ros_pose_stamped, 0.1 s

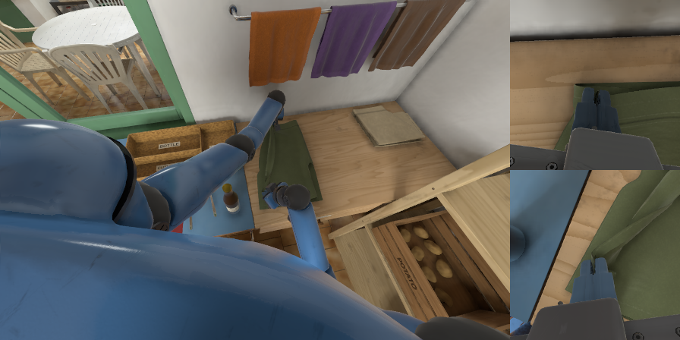R 364 83 864, 23 46 -86, 90 -44 1, 3. L 779 202 847, 35 13 -93, 34 -94 0, 5. Base. Head 22 60. Camera 92 25 1537, 46 19 -87, 37 -93 0
right_pose: {position: {x: 0.3635, y: 0.0834, z: 0.8639}, orientation: {x: -0.817, y: -0.512, z: -0.228, w: 0.138}}
right_gripper: {position: 0.0032}
left_pose: {position: {x: 0.7786, y: 0.2020, z: 0.8465}, orientation: {x: -0.967, y: -0.170, z: -0.187, w: 0.033}}
left_gripper: {position: 0.0046}
base: {forward: 0.0000, left: 0.0000, turn_left: 0.000}
head: {pan: 0.383, tilt: 1.046}

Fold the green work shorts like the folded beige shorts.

right_pose: {position: {x: 0.3573, y: 0.0902, z: 0.8516}, orientation: {x: -0.798, y: -0.543, z: -0.214, w: 0.149}}
right_gripper: {position: 0.0021}
left_pose: {position: {x: 0.7795, y: 0.2055, z: 0.8431}, orientation: {x: -0.966, y: -0.172, z: -0.189, w: 0.034}}
left_gripper: {position: 0.0021}
head: {pan: 0.382, tilt: 1.044}
